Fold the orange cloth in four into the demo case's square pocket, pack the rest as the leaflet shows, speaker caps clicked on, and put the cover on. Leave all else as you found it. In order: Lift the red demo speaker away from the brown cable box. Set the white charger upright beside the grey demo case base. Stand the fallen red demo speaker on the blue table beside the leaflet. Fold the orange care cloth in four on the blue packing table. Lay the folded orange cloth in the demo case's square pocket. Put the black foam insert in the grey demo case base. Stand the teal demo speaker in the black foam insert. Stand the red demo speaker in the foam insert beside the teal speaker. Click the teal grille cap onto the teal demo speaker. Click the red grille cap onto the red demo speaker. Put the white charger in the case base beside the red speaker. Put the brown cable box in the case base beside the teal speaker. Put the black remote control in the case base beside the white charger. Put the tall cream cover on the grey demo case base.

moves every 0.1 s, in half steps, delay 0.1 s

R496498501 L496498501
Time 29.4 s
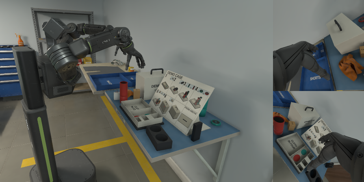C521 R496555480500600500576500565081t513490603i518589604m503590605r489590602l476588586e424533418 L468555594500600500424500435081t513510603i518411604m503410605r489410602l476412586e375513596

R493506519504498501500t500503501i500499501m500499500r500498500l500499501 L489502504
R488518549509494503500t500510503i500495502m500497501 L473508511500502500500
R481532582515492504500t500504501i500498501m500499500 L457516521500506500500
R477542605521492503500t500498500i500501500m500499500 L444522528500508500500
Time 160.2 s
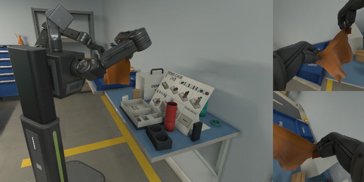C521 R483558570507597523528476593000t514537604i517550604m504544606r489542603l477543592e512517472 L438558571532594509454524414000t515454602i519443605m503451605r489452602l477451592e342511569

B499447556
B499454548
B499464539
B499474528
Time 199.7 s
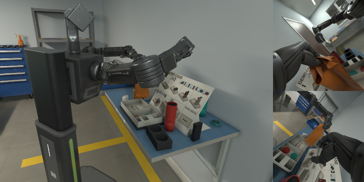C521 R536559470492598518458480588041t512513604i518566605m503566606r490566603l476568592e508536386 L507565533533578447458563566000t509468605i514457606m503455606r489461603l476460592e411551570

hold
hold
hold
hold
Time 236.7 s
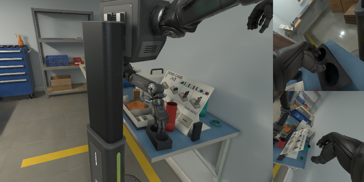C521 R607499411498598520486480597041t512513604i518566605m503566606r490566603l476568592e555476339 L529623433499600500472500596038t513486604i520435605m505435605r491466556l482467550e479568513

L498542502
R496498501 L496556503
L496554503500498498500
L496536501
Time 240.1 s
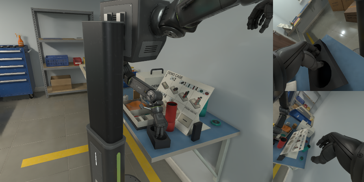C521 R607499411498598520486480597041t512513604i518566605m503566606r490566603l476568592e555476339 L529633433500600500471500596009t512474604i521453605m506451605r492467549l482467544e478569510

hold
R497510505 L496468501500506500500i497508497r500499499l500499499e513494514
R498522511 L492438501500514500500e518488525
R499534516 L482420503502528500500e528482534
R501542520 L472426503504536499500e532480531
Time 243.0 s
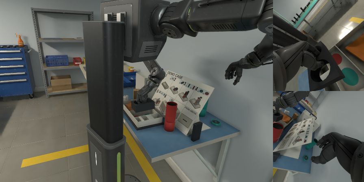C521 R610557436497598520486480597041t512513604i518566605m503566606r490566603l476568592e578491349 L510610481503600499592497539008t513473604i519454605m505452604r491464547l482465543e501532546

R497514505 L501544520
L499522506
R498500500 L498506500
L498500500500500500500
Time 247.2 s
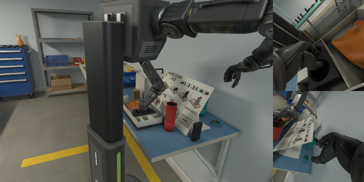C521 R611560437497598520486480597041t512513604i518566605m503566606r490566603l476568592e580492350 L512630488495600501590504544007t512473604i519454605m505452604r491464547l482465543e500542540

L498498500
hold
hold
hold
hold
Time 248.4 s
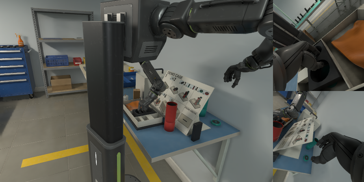C521 R611560437497598520486480597041t512513604i518566605m503566606r490566603l476568592e580492350 L512630488495600501590504544011t512475604i519452605m505451604r491464547l482465543e500542540

Lt500507501i500490501m500491501r500500501l500500502
Lr501503503l500501503
Lt501503500r500502505l501502505
Li501497500r500501503
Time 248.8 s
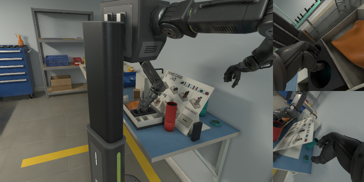C521 R611560437497598520486480597041t512513604i518566605m503566606r490566603l476568592e580492350 L512630488495600501590504544027t512481604i519442606m505442605r492466550l482467546e500542540

Lr500500502l500500503
Lr500500502l500500501
Ll500500502
Lr500500502
Lr500500502
hold
L498490500
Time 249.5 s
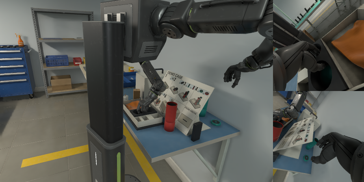C521 R611560437497598520486480597041t512513604i518566605m503566606r490566603l476568592e580492350 L512630488495600501590504544027t513481604i520441606m505441605r492466555l482467550e500542540

L498472500
L498456500
L496452501
L496462501
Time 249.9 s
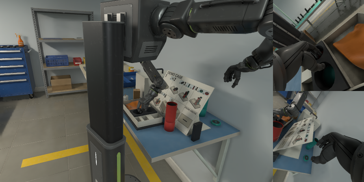C521 R611560437497598520486480597041t512513604i518566605m503566606r490566603l476568592e580492350 L512625488495600501590504544027t513481604i520441606m505441605r492466555l482467550e500540541

hold
L498492500
hold
hold
R498500511t500495500i500505500m500505500r500505500l500506500 L495482521500488500500
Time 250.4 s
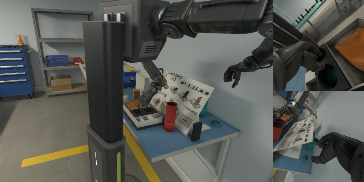C521 R611560437497598520486480597041t512513604i518566605m503566606r490566603l476568592e580492350 L512621488495600501590504544027t513481604i520441606m505441605r492466555l482467550e500537543

R499504520t500489500i500511500m500511500r500511500l501509499 L493466544500476500500
R501506532498500500500t500484500i500515500m500516500r500515500l501511497 L492452560498464502500
R501508542t500483499i500516499m500517499r500514499l500511496 L493450564498458502500
R504510548496500503500i500511499r500511499l500509496 L492452562496456503500
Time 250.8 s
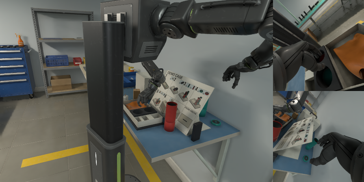C521 R611561441497598519486480597067t512500605i518579606m503579606r490579603l477578590e583495352 L511615495494600500582505556027t513481604i520441606m505441605r492466555l482467550e492531552

R506512550495502505500l500506497 L494454558498454502500
R508514549493502507500m500502500 L493458552496454503500
R509512551493502507500 L494460550498454500500
R509512553491502508500l499502499 L492464548496454501500
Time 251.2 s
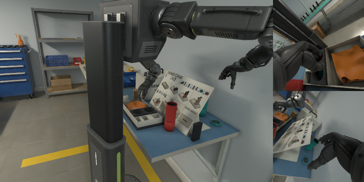C521 R612564449493598516488483598081t512492604i518588605m503588605r490588602l477585588e589501359 L510607504494600497564507577027t513481604i520441606m505441605r492466555l482467550e479525559

R507512554491502508500 L494464548498454500500
R507512554490504510500 L492464546496454503500
R507512554490504510500 L493464544496456501500
R505512554490504510500 L493466542496456501500
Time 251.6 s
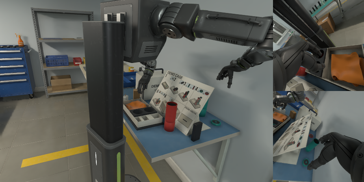C521 R614566458488599510490488599081t512491603i518588605m503588605r490588602l476586587e595508367 L509601513495600493540508591027t513481604i520441606m505441605r492466555l482467550e466520563

R503512552490504510500 L493468542498454500500
R503512552490504512500 L493468542498454500500
R503512552490506512500 L493468542498454500500
R501512553492506512500 L493468540496454499500
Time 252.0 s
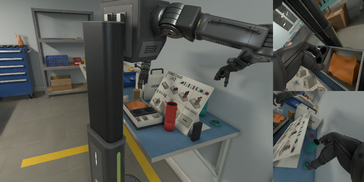C521 R615568466482598505492494600081t512491603i518588605m503588605r490588602l476586587e598511374 L509596519496599491517510598027t513481604i520441606m505441605r492466555l482467550e457516564

R499514553491508510500 L493468540496454499500
R497516551493510509500 L493468540496454499500
R497518551493512509500 L495466539498456500500
R494520550495514509500 L495466539498456498500
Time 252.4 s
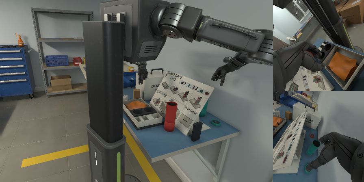C521 R614571477475597500498499600081t512491603i518588605m503588605r490588602l476586587e602516386 L507590527500599488486512598027t513481604i520441606m505441605r492466555l482467550e443511563

R496522547497514507500e510514545 L495466539498454498500
R496524545499516506500e509510543 L493468540498454498500
R496524545501516504500e507512539 L493468540498454498500
R495526543503518504500 L493466540498454498500
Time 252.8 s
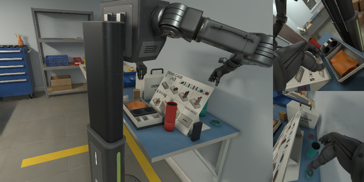C521 R614575485470595500507502600081t512491603i518588605m503588605r490588602l476586587e604518394 L507584534505599487460514591027t513481604i520441606m505441605r492466555l482467550e433507560

R495528543502518502500 L493466540498454498500
R495530541502518502500 L493464542497454496500
R497532541502516502500 L493464542497454496500
R498532539502516502500 L493462544497454496500
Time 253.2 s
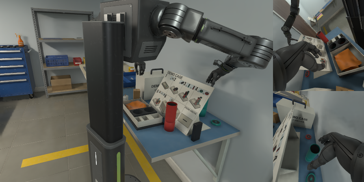C521 R613581494469595504517501599081t512491603i518588605m503588605r490588602l476586587e604522400 L506578542510599487437516576027t513481604i520441606m505441605r492466555l482467550e424503556

R498534539502516500500 L494462546498454498500
R500534535502516500500 L494458548499456496500
R500534535502514500500 L494456550499456496500
R501530528502512502500 L493452554499456496500
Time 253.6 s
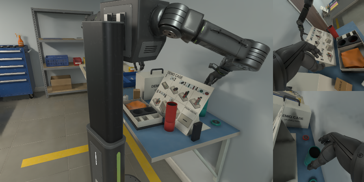C521 R613587501468594508526500597081t512491603i518588605m503588605r490588602l476586587e603525406 L505571550514598489419518556027t513481604i520441606m505441605r492466555l482467550e417499551

R502528522502510502500 L492450558500456498500
R502522514502510502500 L491452556500460498500
R502516510 L494458548500468498500
R501510504500504500500 L497472531500480498500
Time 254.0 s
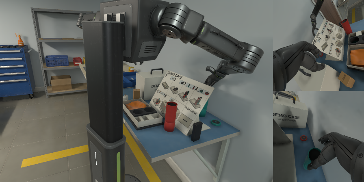C521 R613591505468594511532500595081t512491603i518588605m503588605r490588602l476586587e602528409 L503563560518598493408519534027t513481604i520441606m505441605r492466555l482467550e411496547

hold
hold
hold
hold
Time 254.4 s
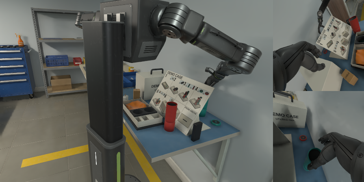C521 R613592505468594511533500594081t512491603i518588605m503588605r490588602l476586587e602528410 L503561563519598494406520528027t513481604i520441606m505441605r492466555l482467550e411496546

hold
hold
R499498496 L499498496
L499498494
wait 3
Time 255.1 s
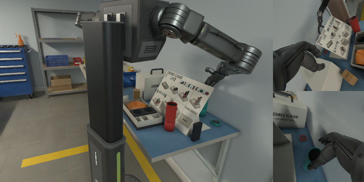C521 R613592505468594511533500594081t512491603i518588605m503588605r490588602l476586587e602528410 L503561563519598494406520528027t513481604i520441606m505441605r492466555l482467550e411496546

R499516496
R499534496
R499550494
R499552496
R501550494
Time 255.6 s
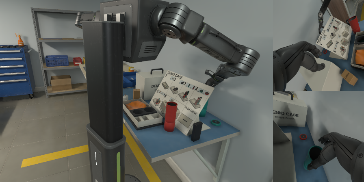C521 R613598505468594511533500594081t512491603i518588605m503588605r490588602l476586587e600532411 L503561563519598494406520528027t513481604i520441606m505441605r492466555l482467550e411496546

R499542496
R499528496500500500500
hold
hold
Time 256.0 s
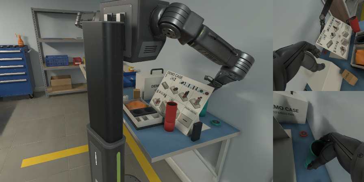C521 R613605505468594511533500594081t512491603i518588605m503588605r490588602l476586587e598535413 L503561563519598494406520528027t513481604i520441606m505441605r492466555l482467550e411496546

hold
Rt500506501i500496501m500497500r500497500l500498501
Rt500509501i500494501m500494500r500494500l500496502
Ri500494500l500496502
Rt500506500i500496500m500494500r500494500l500495502
